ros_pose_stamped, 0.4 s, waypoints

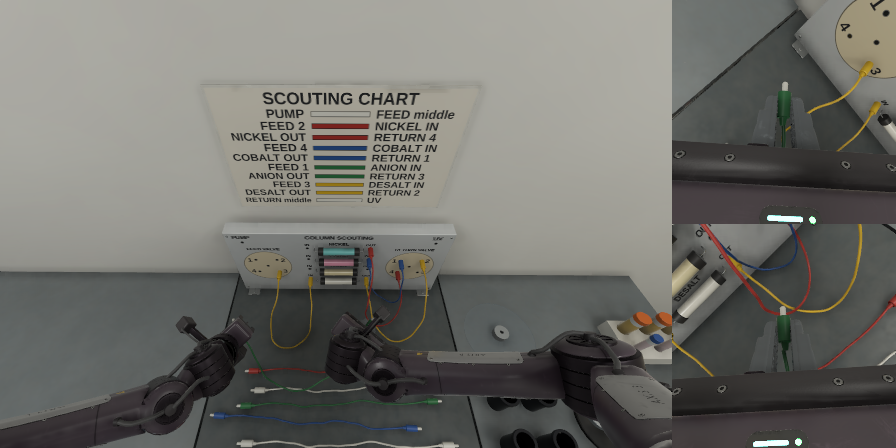R 424 -76 151, 58 -29 -76, -61 -78 -17, 12. L 420 245 153, 66 13 -74, 56 -73 38, 12. Base. Head 0 48. Camera 132 1 852, 67 0 -74, 0 -100 0
right_pose: {position: {x: 0.4242, y: -0.0763, z: 0.1507}, orientation: {x: 0.877, y: -0.332, z: 0.346, w: 0.033}}
right_gripper: {position: 0.0122}
left_pose: {position: {x: 0.4196, y: 0.2445, z: 0.1529}, orientation: {x: 0.863, y: 0.357, z: 0.351, w: 0.072}}
left_gripper: {position: 0.0123}
base: {forward: 0.0000, left: 0.0000, turn_left: 0.000}
head: {pan: 0.001, tilt: 0.838}

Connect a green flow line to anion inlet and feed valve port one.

right_pose: {position: {x: 0.4893, y: 0.0362, z: 0.1511}, orientation: {x: 0.919, y: -0.136, z: 0.354, w: -0.111}}
right_gripper: {position: 0.0001}
left_pose: {position: {x: 0.4889, y: 0.2471, z: 0.1855}, orientation: {x: 0.892, y: 0.175, z: 0.352, w: 0.224}}
left_gripper: {position: 0.0004}
base: {forward: 0.0002, left: 0.0000, turn_left: 0.000}
head: {pan: 0.003, tilt: 0.837}
